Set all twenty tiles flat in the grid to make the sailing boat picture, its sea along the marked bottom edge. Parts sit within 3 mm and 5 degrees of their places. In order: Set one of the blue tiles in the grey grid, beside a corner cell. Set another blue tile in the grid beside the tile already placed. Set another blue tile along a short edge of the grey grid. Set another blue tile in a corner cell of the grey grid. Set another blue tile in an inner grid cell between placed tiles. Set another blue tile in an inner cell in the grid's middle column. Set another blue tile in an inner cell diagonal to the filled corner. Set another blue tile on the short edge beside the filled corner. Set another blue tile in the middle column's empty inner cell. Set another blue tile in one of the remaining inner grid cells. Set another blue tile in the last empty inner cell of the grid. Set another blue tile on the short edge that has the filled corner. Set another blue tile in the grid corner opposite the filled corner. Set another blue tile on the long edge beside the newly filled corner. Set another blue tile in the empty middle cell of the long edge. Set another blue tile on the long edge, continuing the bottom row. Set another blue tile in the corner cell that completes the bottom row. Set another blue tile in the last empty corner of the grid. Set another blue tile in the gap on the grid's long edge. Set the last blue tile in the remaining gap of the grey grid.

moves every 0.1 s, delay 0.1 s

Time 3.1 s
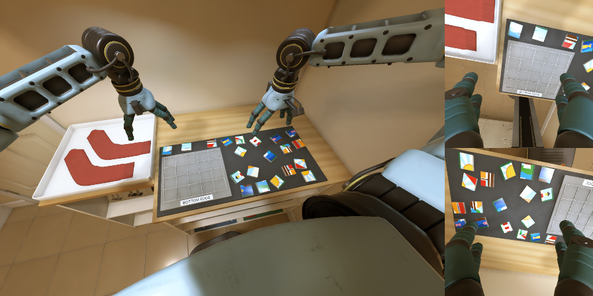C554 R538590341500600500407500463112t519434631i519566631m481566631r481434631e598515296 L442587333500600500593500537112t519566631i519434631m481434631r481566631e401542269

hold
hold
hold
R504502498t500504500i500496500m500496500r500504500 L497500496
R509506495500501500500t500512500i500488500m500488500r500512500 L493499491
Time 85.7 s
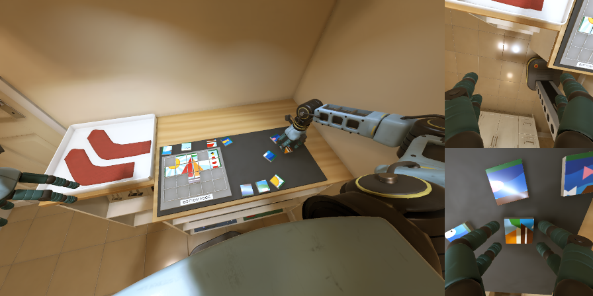C554 R579648360500600500595500531050t519467631i519533631m481533631r481467631e609561297 L394587275500600500593500537112t519566631i519434631m481434631r481566631e375548202

R500506499t500505500i500495500m500495500r500505500
Rt500505500i500495500m500495500r500505500
Rt500505500i500495500m500495500r500505500
R500500499t500499500i500499500m500499500r500505500
Rt500502500i500495499m500496499r500504499
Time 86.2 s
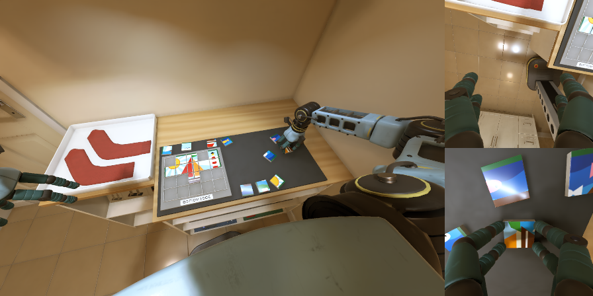C554 R579650360501600500595499530040t519473631i519528631m481528631r481473631e608562298 L394587275500600500593500537112t519566631i519434631m481434631r481566631e375548202

Rt500505499i500491498m500491498r500508498
hold
Rt500506499i500491498m500491498r500509498
Rt500506499i500492498m500492498r500508498
R500500499t500505499i500491498m500491498r500509498
R500494499t500505498i500489497m500489497r500510497
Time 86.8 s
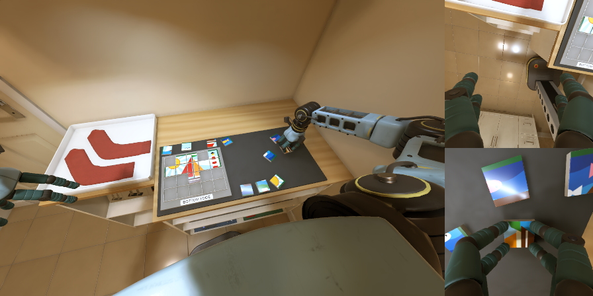C554 R579650360501600500595499530029t519478630i519523630m481523630r481478630e608562298 L394587275500600500593500537112t519566631i519434631m481434631r481566631e375548202

R499487499500501500500t500506498
R492478496500504500500r500511497
R481474492500509500500
R465476485500516500500
R451481480500524500500
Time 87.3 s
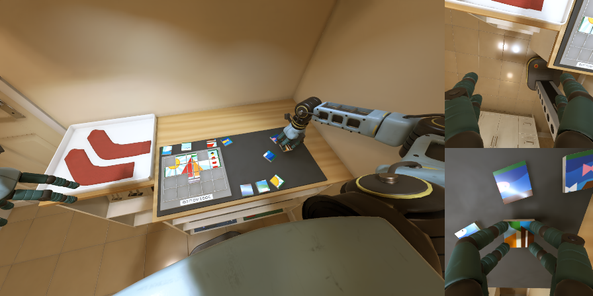C554 R574642358501600500598499521029t519478630i519523630m481523630r481478630e610559296 L394587275500600500593500537112t519566631i519434631m481434631r481566631e375548202

R438488475500529501500
R432494473500533501500
R430498471500534501500
R429499471500535500500e478522521
R429499471500535500500
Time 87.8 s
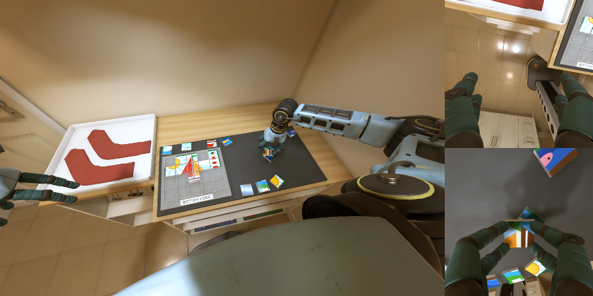C554 R546639347501600500597499475029t519478630i519523630m481523630r481478630e605565302 L394587275500600500593500537112t519566631i519434631m481434631r481566631e375548202

R429499471500535500500
R429500471500535501500
R429499471500535501500
R429499471500535501500
R429499471500535501500
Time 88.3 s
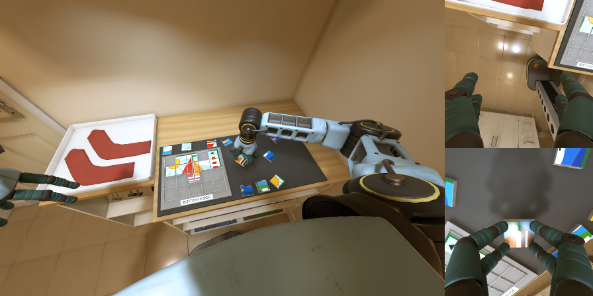C554 R516639335501600500572499431029t519478630i519523630m481523630r481478630e588578311 L394587275500600500593500537112t519566631i519434631m481434631r481566631e375548202

R430500472500535501500
R432501472500534501500
R439503475500530501500
R447505478500526501500
R462508483500519501500
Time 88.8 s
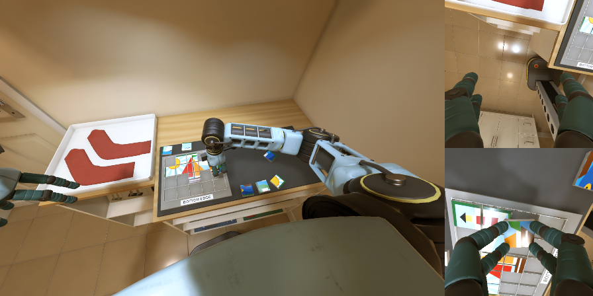C554 R488640324501600500533499406029t519478630i519523630m481523630r481478630e564589315 L394587275500600500593500537112t519566631i519434631m481434631r481566631e376548202

R475509488500513501500
R488507494500507500500
hold
R499501499
hold
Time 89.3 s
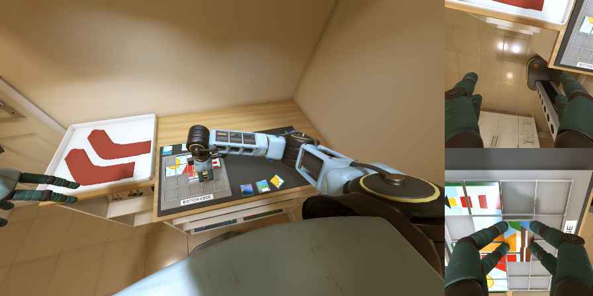C554 R481643321501600499522499402029t519478630i519523630m481523630r481478630e557592314 L394587275500600500593500537112t519566631i519434631m481434631r481566631e376548202

R501500499500500501500
hold
hold
R503503500501501500500
R504506501
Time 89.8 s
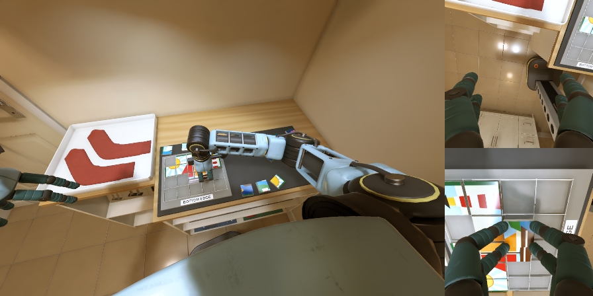C554 R481643321500600499521499402029t519478630i519523630m481523630r481478630e557592314 L394587275500600500593500537112t519566631i519434631m481434631r481566631e376548202

R503508501501501500500
R502508500
R501506499
R501505499
hold
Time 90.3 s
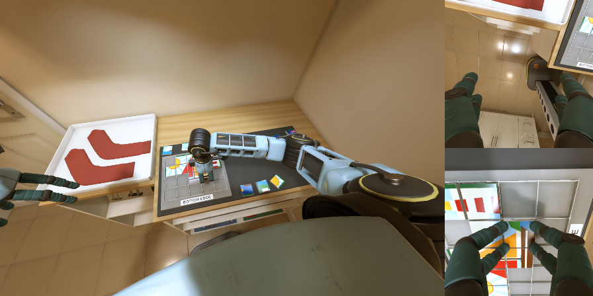C554 R481647321500600500520500402029t519478630i519523630m481523630r481478630e558593313 L394587275500600500593500537112t519566631i519434631m481434631r481566631e376548202

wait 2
R502499500t500504499i500491498m500491498r500508498
R502497500t500497501i500500499m500500499r500499500
R501491501500501500500t500488501i500510501m500510501r500489501
R501484503500504500500t500485501i500514501m500514501r500485501
R502481513500514500500i500513501m500513501
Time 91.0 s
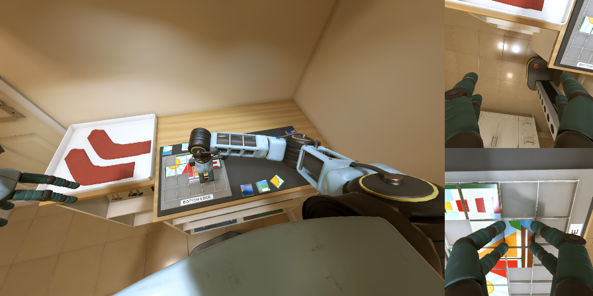C554 R482644322500600500519500402045t519468631i519529631m481530631r481470631e558592314 L394587275500600500593500537112t519566631i519434631m481434631r481566631e376548202

R503482525500527500500t500495500
R505488540500541500500
R506492550500551500500
R507496557501558500500
R507498559501561500500
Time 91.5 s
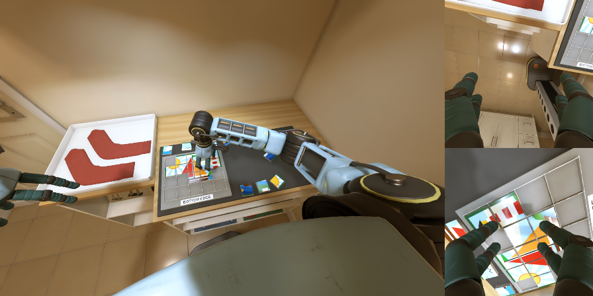C554 R483639338500600499462500408057t519463631i519537631m481537631r481463631e556591315 L394587275500600500593500537112t519566631i519434631m481434631r481566631e376548202

R507500560501562500500
R507502559501561500500
R506507554501556500500
R505512546501548500500
R504517532501534500500
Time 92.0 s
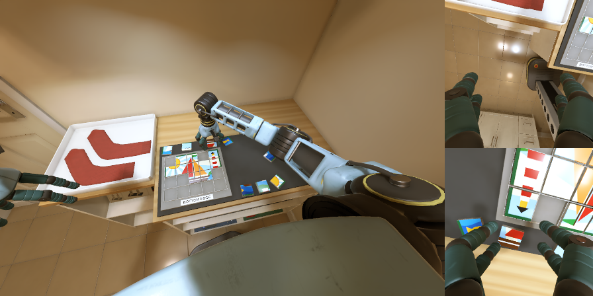C554 R485641362500600499405500468057t519463631i519537631m481537631r481463631e546588317 L394587275500600500593500537112t519566631i519434631m481434631r481566631e376548202

R503518520502522500500
R502513510
hold
hold
hold
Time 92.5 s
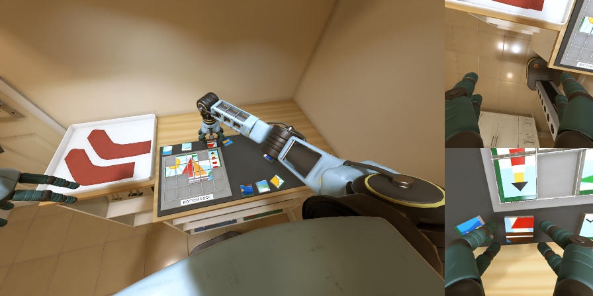C554 R485646368501600500401501487057t519463631i519537631m481537631r481463631e542587317 L394587274500600500593500537112t519566631i519434631m481434631r481566631e376548202

hold
hold
hold
R502499499
hold
hold
R502500500
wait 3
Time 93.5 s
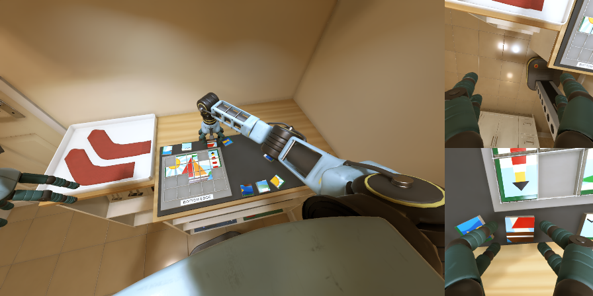C554 R486646368501600500401501487057t519463631i519537631m481537631r481463631e543587317 L394587274500600500593500537112t519566631i519434631m481434631r481566631e376548202

R501503499t500505500i500495500m500495500r500505500
R500507498499500501500
R500509498t500505500i500495500m500495500r500505500
R500509498500499501500t500505500i500495500m500495500r500505500
R501506498t500505500i500495500m500495500r500505500
R501504499t500505500i500495500m500495500r500505500
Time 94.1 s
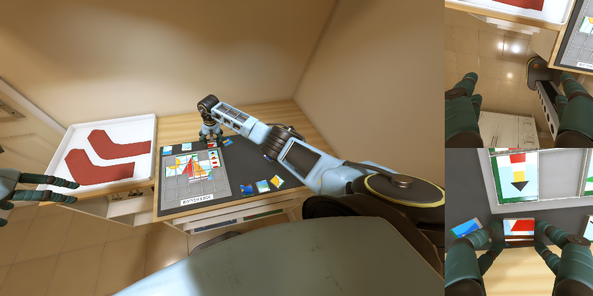C554 R485649368500600500401500487045t519470631i519531631m481531631r481469631e542588316 L394587274500600500593500537112t519566631i519434631m481434631r481566631e376548202

R502501499500500500500t500505500i500495500m500495500r500505500
Rt500501500i500498500m500495500r500506500
Rt500502499i500496499m500496499r500504499
Rt500505499i500491498m500492498r500508498
Rt500508498i500489497m500490497r500510497
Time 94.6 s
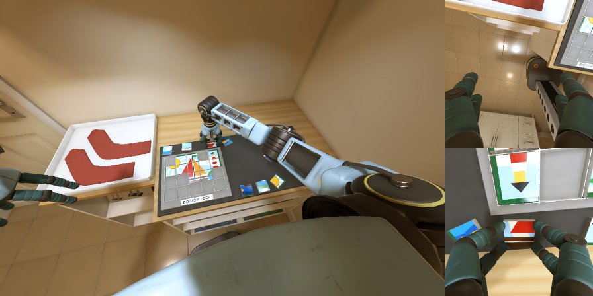C554 R485650368500600500401500486035t519475631i519525631m481525631r481475631e542588316 L394587275500600500593500537112t519566631i519434631m481434631r481566631e376548202

Rt500508498i500489497m500489497r500510497
Rt500507499i500490498m500490498r500510498
R501500499t500507498i500489497m500489497r500511497
R501494499
R501487499500499500500t500507498
R499478496500493500500
R497473490500485500500
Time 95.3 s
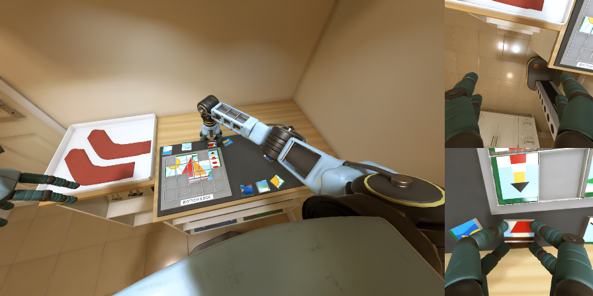C554 R485647367500600500401500486029t519478630i519523630m481523630r481478630e543587316 L394587274500600500593500537112t519566631i519434631m481434631r481566631e376548202

R492475483500471500500
R488481476500459500500
R484489471500449500500
R483494468499444500500
R483498466499441500500
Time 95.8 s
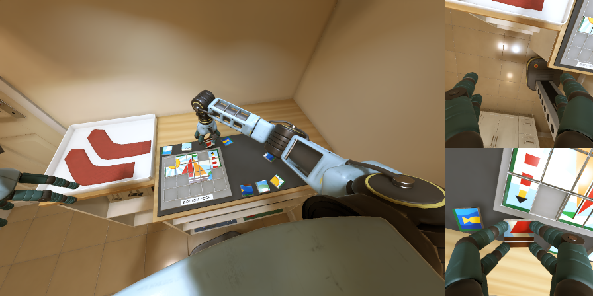C554 R480639359500600500421500438029t519478630i519523630m481523630r481478630e545586318 L394587274500600500593500537112t519566631i519434631m481434631r481566631e376548202

R482499466499441500500
R482500466499441500500
R482499466500441500500
R482499466500440500500e492500499
R483499466500440500500
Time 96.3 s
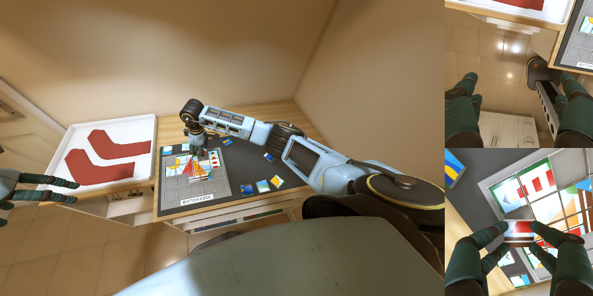C554 R472639345501600500497500400029t519478630i519523630m481523630r481478630e544585318 L394587274500600500593500537112t519566631i519434631m481434631r481566631e376548202

R483500466499441500500
R482499466499441500500
R482499466499441500500
R482499467500441500500
R483500466500441500500
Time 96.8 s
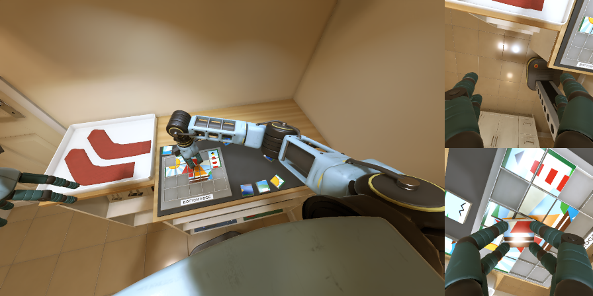C554 R464639330501600500575499434029t519478630i519523630m481523630r481478630e539584318 L394587275500600500593500537112t519566631i519434631m481434631r481566631e376548202

R483501467500442501500
R485503470499448501500
R487505475499455500500
R491508481500467500500
R494510487500478500500
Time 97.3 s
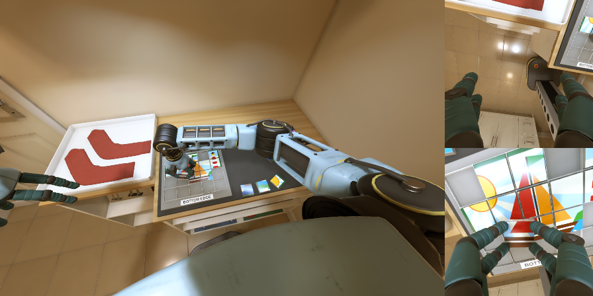C554 R457640318501600500600499506029t519478630i519523630m481523630r481478630e533582317 L394587275500600500593500537112t519566631i519434631m481434631r481566631e376548202

R498507493500488501500
hold
hold
R501500499
hold
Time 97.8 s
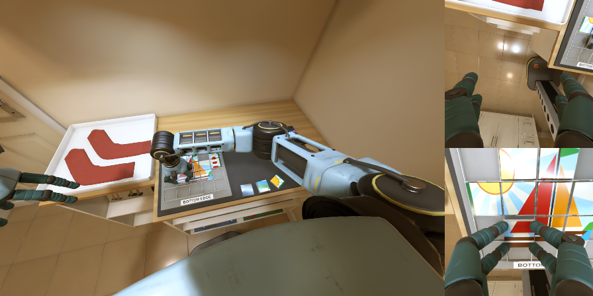C554 R456643316500600500598500521029t519478630i519523630m481523630r481478630e533582317 L394587275500600500593500537112t519566631i519434631m481434631r481566631e376548202

hold
R501503500
R501506500
R502508500
R502508500
R501507500
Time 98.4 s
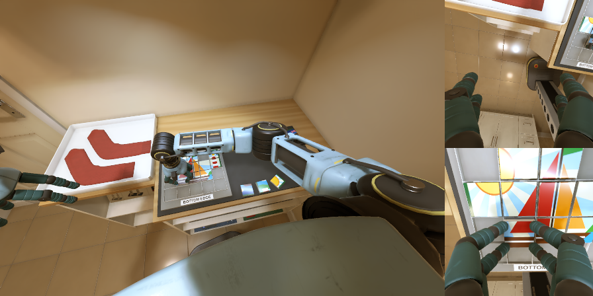C554 R456645316500600500598500521029t519478630i519523630m481523630r481478630e532583316 L394587275500600500593500537112t519566631i519434631m481434631r481566631e376548202

R501505500
R501502500500500500500
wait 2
R501499499m500489497
R501497499t500502500i500495499m500495499r500505499
R502491499500501500500t500492501i500506501m500506501r500494501
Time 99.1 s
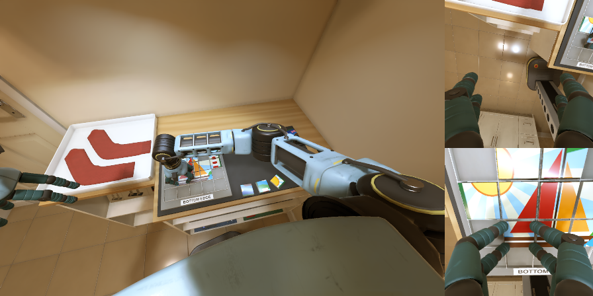C554 R456647316500600500598500521029t519478630i519523630m481523630r481478630e532583316 L394587275500600500593500537112t519566631i519434631m481434631r481566631e376548202

R506485499500503500500t500486501i500513501m500513501r500486501
R519481498500509500500t500486501i500515501m500514501r500485501
R534482497500516500500t500492500i500510500e532503507
R552487496500525500500e549507506
R566492495499532500500e562509502
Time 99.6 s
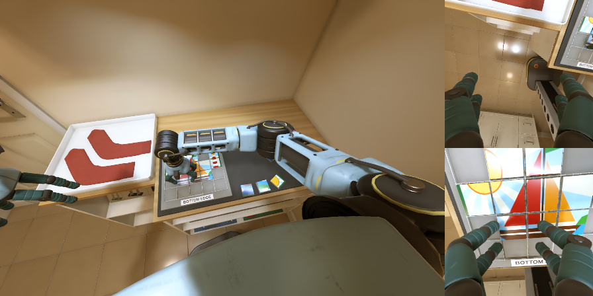C554 R463641315500600500600500508056t519464631i519536631m481536631r481464631e542584319 L394587275500600500593500537112t519566631i519434631m481434631r481566631e376548202

R576496495499538499500
R580498494499540499500
R582500494499541499500
R582501493499541499500
R582501493499541499500
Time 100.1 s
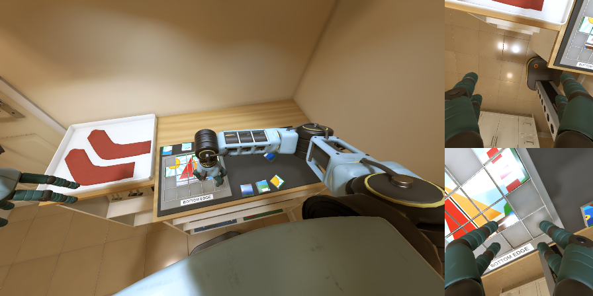C554 R494639313499600500589501455058t519463631i519537631m481537631r481463631e575584315 L394587275500600500593500537112t519566631i519434631m481434631r481566631e376548202

R582501493499541499500
R582501493500541498500
R580502494500540498500
R572507494500536499500
R561513495499530499500
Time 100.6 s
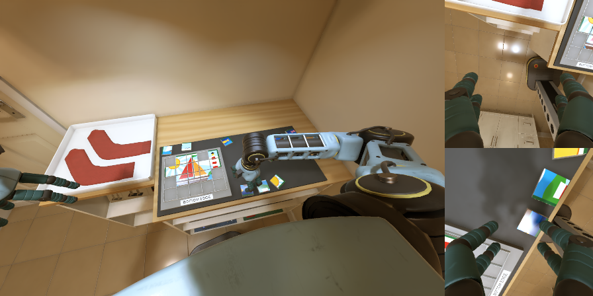C554 R530640311499600500544501410058t519463631i519537631m481537631r481463631e605569300 L394587275500600500593500537112t519566631i519434631m481434631r481566631e375548202

R543517496499521499500
R527517497499513499500
R513512498
R506506499500503500500
hold
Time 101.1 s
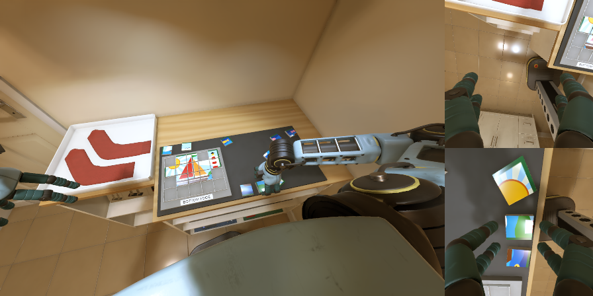C554 R542646310500600499525499403058t519463631i519537631m481537631r481463631e611561294 L394587275500600500593500537112t519566631i519434631m481434631r481566631e375548202

hold
hold
hold
R500505499501500499500t500505500i500495500m500495500r500505500
R499509499
R499511499t500505500i500495500m500495500
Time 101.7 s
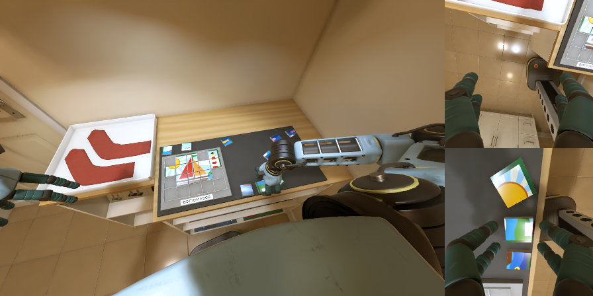C554 R542647310500600500524500403053t519466631i519535631m481535631r481465631e611562294 L394587275500600500593500537112t519566631i519434631m481434631r481566631e375548202

R500510499500501500500t500505500i500495500m500495500r500505500
R500507499t500505500i500495500m500495500r500505500
R500504499t500505500i500495500m500495500r500506500
Rt500502500i500495500m500494500r500506500
Ri500498499m500497499r500503499
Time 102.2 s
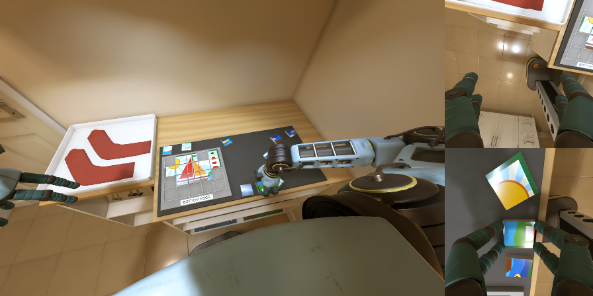C554 R542650310501600500523500403041t519472631i519529631m481529632r481471632e610564295 L394587275500600500593500537112t519566631i519434631m481434631r481566631e375548202

Rt500505498i500493498m500492498r500507498
Rt500507498i500491498m500491497r500509497
Ri500492499m500491498
Ri500493499m500492499r500508499
Rt500505500i500493499m500492499r500508499
R501501500i500492499m500492499r500508499
R501495500t500506499i500491498m500490498r500510498
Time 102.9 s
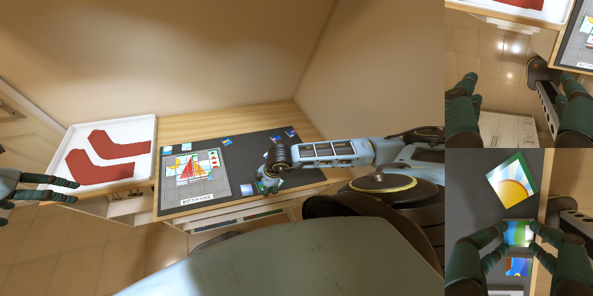C554 R542650310500600500523500403029t519477630i519523630m481523630r481478630e610564295 L394587275500600500593500537112t519566631i519434631m481434631r481566631e375548203

R501488500500499500500t500506498i500490497m500489497r500510497
R497479500500493500500
R493474501500485500500
R485476503500472500500
R479481505500461500500
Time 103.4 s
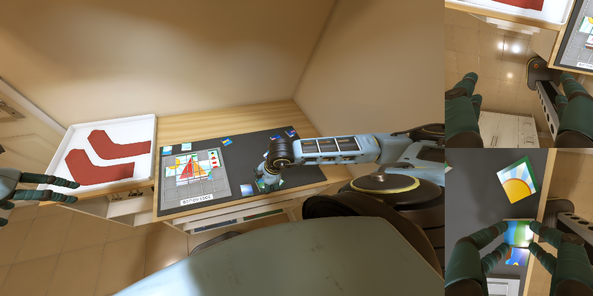C554 R540642311500600500538500407029t519477630i519522630m481523630r481478630e610562295 L394587275500600500593500537112t519566631i519434631m481434631r481566631e375548202

R473489507500451500500
R471494508500446500500
R469498508500443500500e477521522
R469499508501442501500
R469499508501442501500
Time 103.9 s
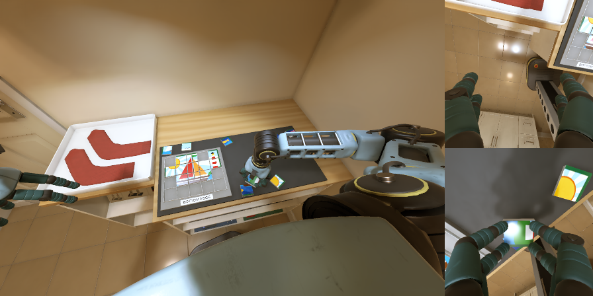C554 R528639314500600500592500461029t519477630i519522630m481523630r481478630e602571303 L394587275500600500593500537112t519566631i519434631m481434631r481566631e375548202

R469499508500442501500
R469500508500442500500
R469500508500442500500
R469499508501442501500
R470499508501442501500
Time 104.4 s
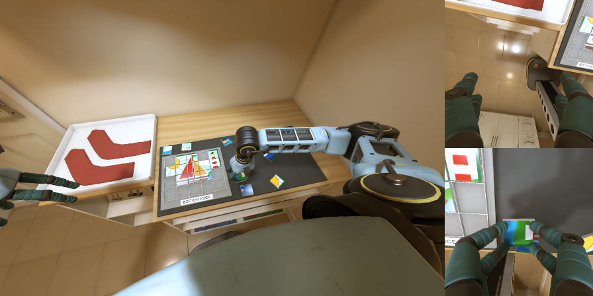C554 R514639318500600500590500544029t519477630i519522630m481523630r481478630e590577311 L394587275500600500593500537112t519566631i519434631m481434631r481566631e376548202

R469499508500442501500
R469500508500442500500
R469500508500442500500
R471500508500444501500
R474502507500449501500
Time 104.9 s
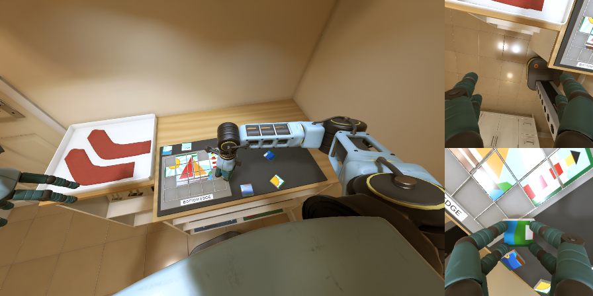C554 R501640322500600499526500597029t519477630i519522630m481523630r481478630e577578318 L394587275500600500593500537112t519566631i519434631m481434631r481566631e376548202

R478505506500457501500
R484509504501468501500
R489510502501478501500
R495507501
R499503500500495500500
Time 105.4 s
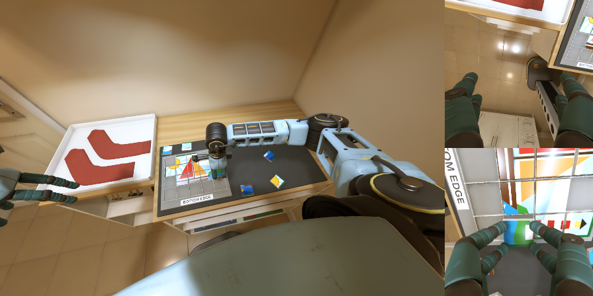C554 R494643324500600500480500598029t519477630i519522630m481523630r481478630e570578320 L394587275500600500593500537112t519566631i519434631m481434631r481566631e376548202

hold
hold
hold
R501503500
R502506500501500501500
R502508500
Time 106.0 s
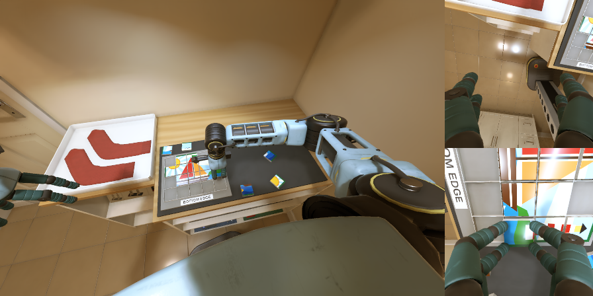C554 R494644324500600500479500598029t519477630i519522630m481523630r481478630e570579320 L394587275500600500593500537112t519566631i519434631m481434631r481566631e376548202

R502508499
R501506499
R501505499
hold
hold
